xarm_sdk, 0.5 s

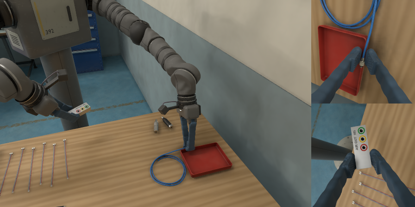R 438 -219 959, -14 57 -81, 96 -11 -24, 27. L 771 16 829, 30 -23 -93, -74 56 -38, 8. Camera 989 -478 1397, -49 65 -59, 79 61 1
right.set_servo_cartesian([438.5, -219.4, 959.4, -163.5, -32.5, 74.6])
right.set_gripper_position(184)
left.set_servo_cartesian([771.3, 15.7, 828.9, -157.9, 0.1, -127.1])
left.set_gripper_position(56)

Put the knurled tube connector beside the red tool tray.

right.set_servo_cartesian([438.5, -219.5, 959.6, -163.5, -32.6, 74.5])
right.set_gripper_position(1)
left.set_servo_cartesian([771.8, 15.1, 828.3, -157.9, 0.1, -127.1])
left.set_gripper_position(83)
